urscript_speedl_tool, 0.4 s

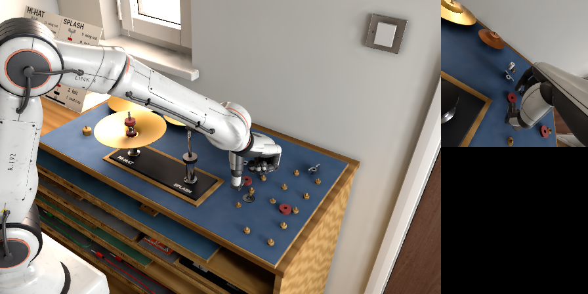R 88 728 882, 2 100 3, 57 -3 82, 21, tips 24 37 154, 24 97 156, 9 62 105, -14 57 93, -30 56 84. Base. Camera 752, 1 58 82, 100 -2 0

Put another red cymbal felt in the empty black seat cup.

speedl(in_tool([0.001, 0.000, 0.032, 0.00, 0.00, 0.00]), a=5)
rq_move(221)
set_thumb([0.000, -0.007, 0.004])
set_index([-0.001, 0.004, 0.004])
set_middle([0.000, -0.001, 0.005])
set_ring([0.000, 0.000, 0.005])
set_little([0.000, 0.001, 0.003])
set_base([0.000, 0.000, 0.000])
